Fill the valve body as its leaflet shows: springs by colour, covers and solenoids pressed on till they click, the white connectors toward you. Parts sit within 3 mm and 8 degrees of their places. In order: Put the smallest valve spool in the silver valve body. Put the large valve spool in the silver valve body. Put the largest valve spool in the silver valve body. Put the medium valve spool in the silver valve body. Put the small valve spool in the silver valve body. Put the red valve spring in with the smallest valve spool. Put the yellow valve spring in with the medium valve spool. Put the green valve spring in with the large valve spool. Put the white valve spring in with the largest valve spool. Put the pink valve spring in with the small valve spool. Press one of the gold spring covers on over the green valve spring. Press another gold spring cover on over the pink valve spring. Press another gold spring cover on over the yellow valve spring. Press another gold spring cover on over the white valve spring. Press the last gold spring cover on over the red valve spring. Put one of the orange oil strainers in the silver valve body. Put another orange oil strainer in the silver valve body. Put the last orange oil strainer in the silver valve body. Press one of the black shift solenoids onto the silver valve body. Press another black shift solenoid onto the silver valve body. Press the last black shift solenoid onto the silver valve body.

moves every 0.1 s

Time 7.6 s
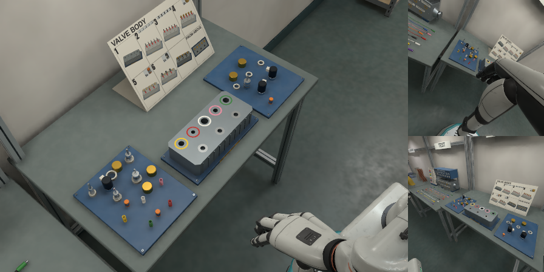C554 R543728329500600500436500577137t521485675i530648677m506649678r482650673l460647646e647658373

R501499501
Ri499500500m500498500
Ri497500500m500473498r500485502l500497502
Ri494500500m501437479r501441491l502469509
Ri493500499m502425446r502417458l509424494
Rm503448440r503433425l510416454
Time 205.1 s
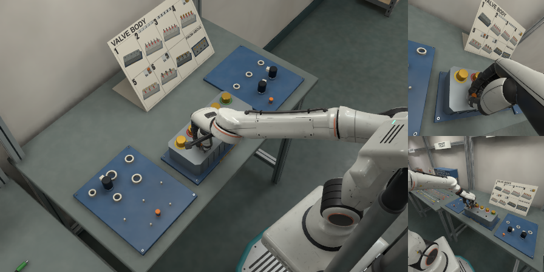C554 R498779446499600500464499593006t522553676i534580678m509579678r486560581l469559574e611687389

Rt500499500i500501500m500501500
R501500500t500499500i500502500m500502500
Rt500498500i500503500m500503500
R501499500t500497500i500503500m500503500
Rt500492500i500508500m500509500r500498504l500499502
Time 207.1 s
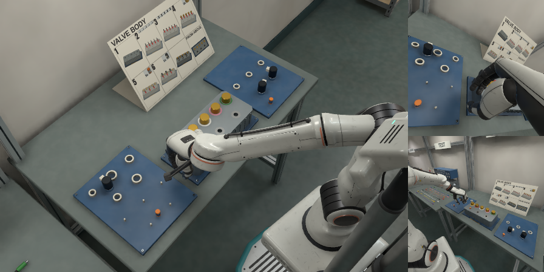C554 R480777419499600501452499588028t521542677i534591679m509591678r486557594l469556585e600687392

R474512461499493500500
R474513462499493500500
R475513464499494501500
R477514467498495501500
R483515474
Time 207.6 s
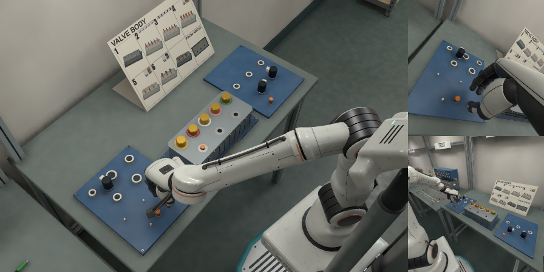C554 R466784399500600501442499582028t521542677i534591679m509591678r486557594l469556585e586688390

R489516483499498501500
R495512492
hold
R500500500
hold
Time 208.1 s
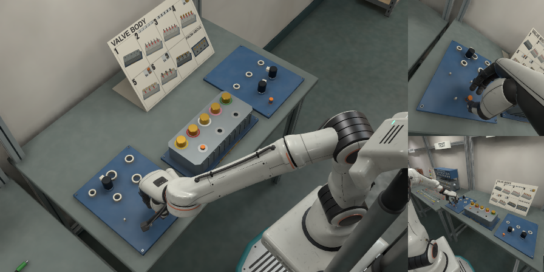C554 R462789394500600501441499581028t521542677i534591679m509591678r486557594l469556585e582689388

hold
R501504501
R501508501
R501510501
R501509500
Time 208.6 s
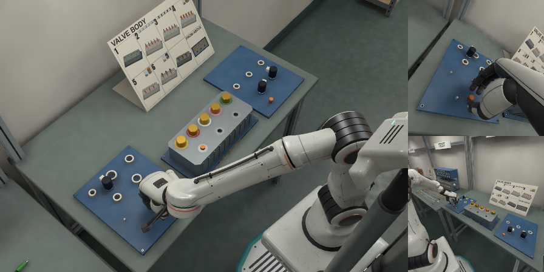C554 R462792394499600500441499581028t521542677i534591679m509591678r486557594l469556585e581689388

R501508500
R500505500
R501502501
R501500501
hold
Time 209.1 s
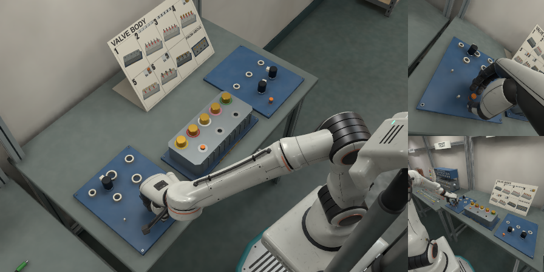C554 R462795394499600500441499581028t521542677i534591679m509591678r486557594l469556585e580690388

hold
Rt500505500i500493499m500496500
hold
Rt500505500i500494500m500496500
Rt500504500i500496500m500496500
Rt500504500i500495500m500496500
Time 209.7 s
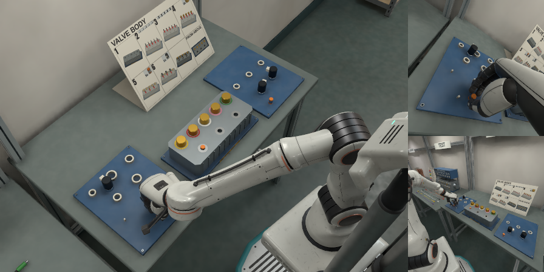C554 R462795394499600500441499581014t522548677i534583678m509585678r486557594l469556585e579690388

Rt500504500i500494500m500496500
Rt500505500i500495500m500496500
Rt500505500i500494500m500496500
Rt500501500i499499500m501500500
Rt500504498i499498499m500499499r500501498l501500498
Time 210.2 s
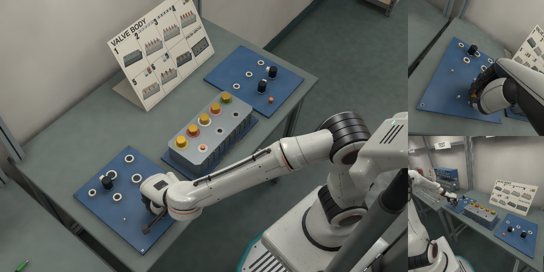C554 R462795394499600500441499581007t522551677i534577679m509582678r486557594l469556585e580690388

R501496500t500506497m500498498r500500496l501501496
R501489500t500508498i499496499m499496499r500500496
R501482500t500506499r500500496l501501496
R501479500m500496499r500500496l501501497
R501483500m500496498r500500496l500501497
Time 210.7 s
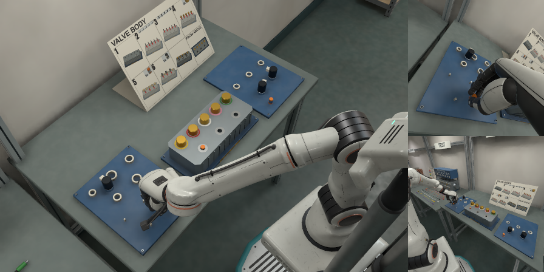C554 R462787394499600500441499581006t521552677i534576678m509582678r486557587l470557579e582689388

R501491500t501507498r500501496l500500497
Rr500501496l500501497
hold
Rr499502498l500501498
R503494504
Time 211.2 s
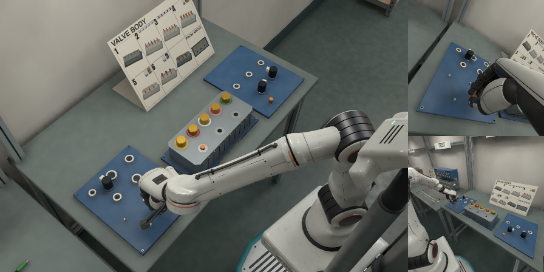C554 R462786394499600500441499581005t522553677i534576678m509582678r486559582l469559575e583689388

R507484510
R515477520
R524478532
R529483540
R531488542
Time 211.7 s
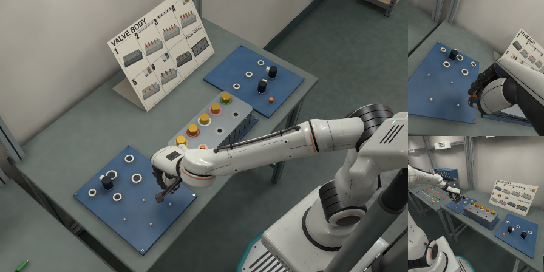C554 R473777409499600500441500581005t522553677i534576678m509582678r486559582l469559574e595687392

R532491543
R533492544
R533492544501500501500
R532492544
R532492543
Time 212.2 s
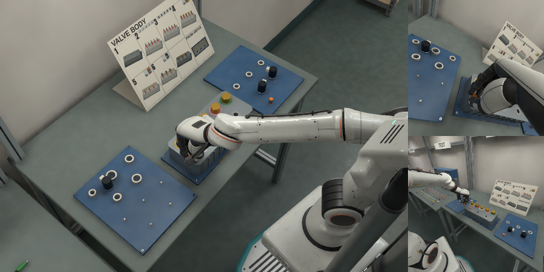C554 R490773433498600500440499580005t522553677i534576678m509582678r486559582l469559574e613688390

R532492544501501500500
R533492544
R533493544
R531497543
R529504540
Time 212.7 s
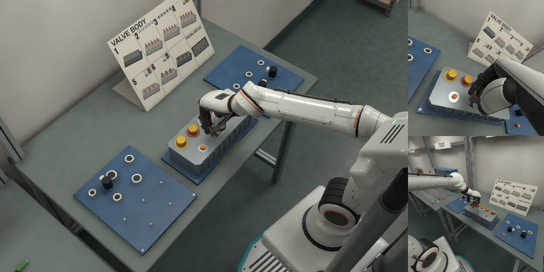C554 R505770455497600499441499580005t522553677i534576678m509582678r486559582l469559574e620689382

R524510532
R514516519
R506515508
R502507502
hold
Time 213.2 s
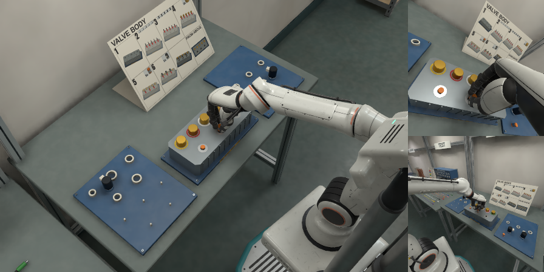C554 R512776464498600500441498581005t522553677i534576678m509582678r486559582l469559574e617689380

hold
R501500499503500502500
R501501498504500503500
R501501498
R501503499
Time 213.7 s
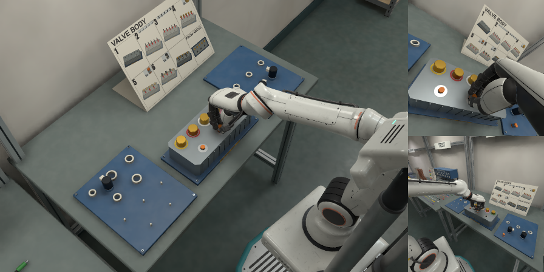C554 R512776464495600504441494580005t522553677i534576678m509582678r486559582l469559574e620690379

R500503500
R501503500
R501504500
R501505500t500506498r500501499
hold
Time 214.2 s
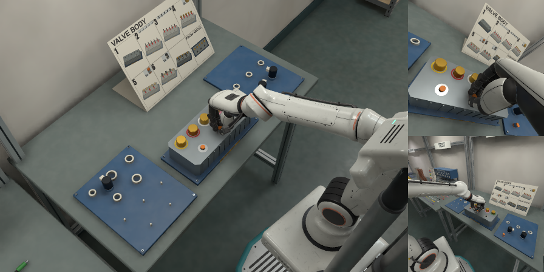C554 R512779464495600504441494581005t522553677i534576678m509582678r486560582l469559574e619690379

hold
hold
Rt500503499i500499499m500498499
Rt500501500i500501500m500499500
Rt500499500m500501500
R500500500t500498500i500502500m500502500
